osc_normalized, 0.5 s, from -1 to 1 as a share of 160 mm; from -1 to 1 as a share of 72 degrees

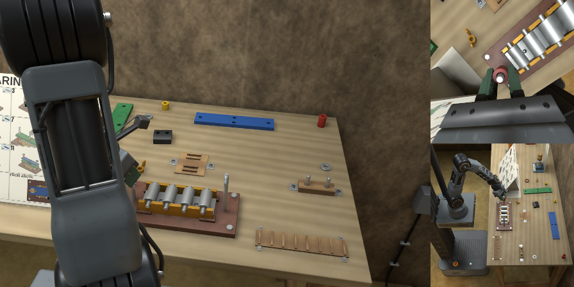R 418 109 950, 40 -24 -88, -51 -86 1, 23. Base. Camera -189 -148 1522, 80 8 -60, 13 -99 3

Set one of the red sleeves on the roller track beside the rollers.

[0.004, 0.001, -0.329, 0.003, -0.002, -0.001, 0.69, 0.000, 0.000, 0.000]
